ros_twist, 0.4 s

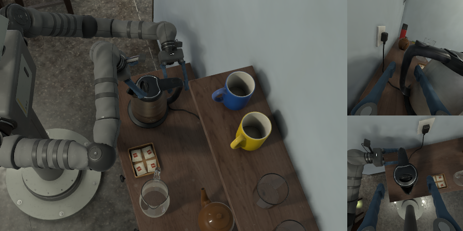R 501 66 318, 41 10 -90, 24 -97 0, 124. L 662 111 150, 22 -95 -20, -96 -25 13, 56. Camera 550 -735 1903, 5 38 -92, 100 -1 5

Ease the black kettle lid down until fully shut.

right_twist: {linear: {x: -0.033, y: -0.009, z: 0.065}, angular: {x: 0.00, y: 0.00, z: 0.00}}
right_gripper: {position: 0.124}
left_twist: {linear: {x: -0.082, y: 0.149, z: 0.081}, angular: {x: 0.00, y: 0.00, z: 0.00}}
left_gripper: {position: 0.056}
